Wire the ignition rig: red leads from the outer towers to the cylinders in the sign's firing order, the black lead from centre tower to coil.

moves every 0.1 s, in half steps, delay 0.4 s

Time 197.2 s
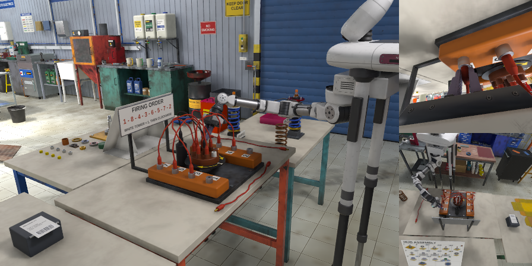C518 R501641655458579456574502433016e615611683

hold
hold
R502498499
R502500499500500500512
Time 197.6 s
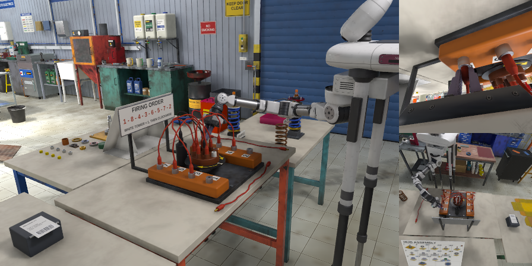C518 R501641655459580456574502433016e615611683

hold
hold
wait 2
R500500500
hold
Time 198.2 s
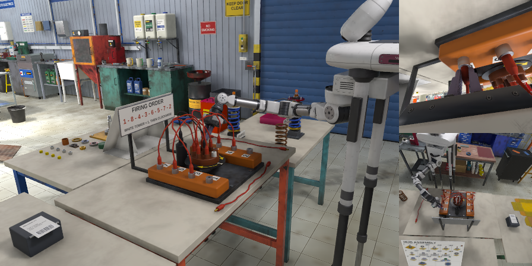C518 R501641655458580456574502433016e615611683

hold
R511486513
R525472527499500498500
R541466534497506486500
R551472532494514474500e516464513
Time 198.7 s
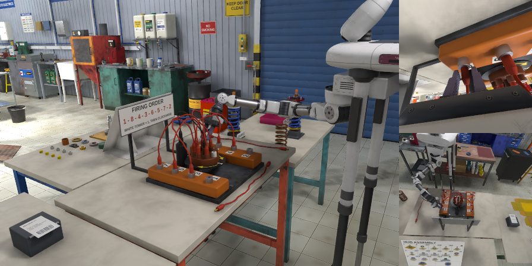C518 R501641655459580456574502433028e615611683

R559484525496518467500e520460514
R565498518500520466500e522468513
R569510512502520465500e528474513
R570514509502520467500
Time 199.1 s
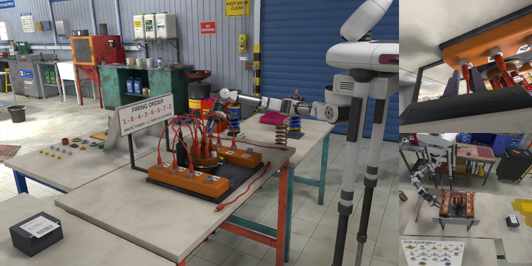C518 R509635661464582456571493430028e619606686

R571514507504520466500
R571514507504520466500
R572514509502520467500
R572512509502520467500e529478508
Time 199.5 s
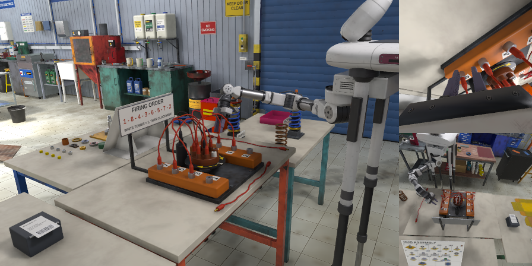C518 R523636664479590461555478420028e625600688

R572510509502520467500
R570506509502520467500
R570508509502520465500
R570508509502520467500
